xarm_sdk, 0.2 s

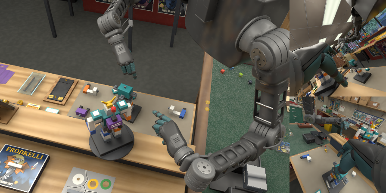R 316 -108 237, -25 19 -95, 21 97 14, 28, tips 15 17 124, 15 76 125, 7 44 74, -10 40 66. L 354 186 242, 6 -76 -64, -6 64 -76, 72, tips 15 12 123, 15 -106 124, 6 -43 75, -10 -40 67. Base. Camera 671 592 979, -34 -57 -75, -89 46 6
right.set_servo_cartesian([316.2, -108.4, 236.6, 171.8, -16.5, 169.9])
right.set_gripper_position(249)
right.move_thumb(15.0, 17.0, 124.2)
right.move_index(15.1, 76.3, 125.3)
right.move_middle(6.5, 44.0, 73.9)
right.move_ring(-9.7, 40.2, 65.8)
left.set_servo_cartesian([354.2, 186.2, 242.2, -130.1, -0.5, -175.1])
left.set_gripper_position(636)
left.move_thumb(15.1, 12.3, 123.0)
left.move_index(15.5, -105.5, 123.8)
left.move_middle(6.1, -43.5, 74.5)
left.move_ring(-9.6, -39.8, 66.6)
base.move(0.0, 0.0, 0.0)

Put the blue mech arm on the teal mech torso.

right.set_servo_cartesian([286.2, -93.3, 240.7, 170.7, -26.7, 159.7])
right.move_thumb(15.2, 17.1, 124.2)
right.move_index(15.0, 76.3, 125.2)
right.move_middle(6.5, 43.3, 73.3)
right.move_ring(-9.8, 40.2, 65.9)
left.set_servo_cartesian([354.0, 186.3, 242.1, -130.1, -0.5, -175.1])
left.move_thumb(15.0, 11.9, 123.1)
left.move_index(15.7, -105.6, 124.2)
left.move_middle(6.1, -43.5, 73.8)
left.move_ring(-9.9, -39.7, 66.7)
